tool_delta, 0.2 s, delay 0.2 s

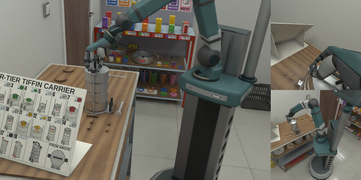R -150 473 1135, -3 97 -25, -100 -1 9, 11, tips 15 28 124, 15 65 126, 6 43 64. Base. Camera 1620, 3 45 90, 100 -6 0

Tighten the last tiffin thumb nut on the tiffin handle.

R498500500496511513505t500496500i500504500m500500501 B500500500
